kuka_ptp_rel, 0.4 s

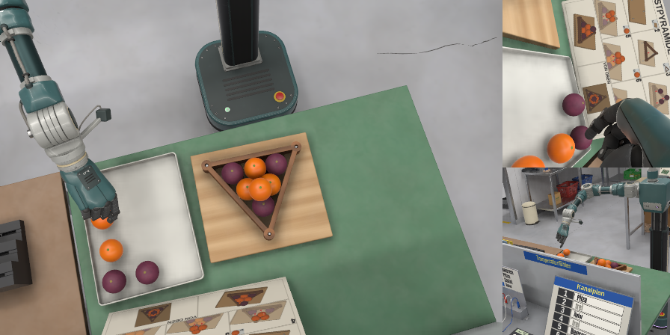R joints 87 80 -101 89 84 -32 -30, 577 -472 139, 25 -35 -90, 83 56 1, 40, tips 15 9 124, 15 84 125, 7 44 74, -10 40 66, -22 39 59. Torso joints 766. Base. Camera 813 -193 1100, -24 6 -97, 25 97 0

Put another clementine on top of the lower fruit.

PTP_REL {A1 -3.05, A2 -2.36, A3 -5.56, A4 -5.37, A5 5.92, A6 8.66, A7 -5.80}
GRIP(39.9)
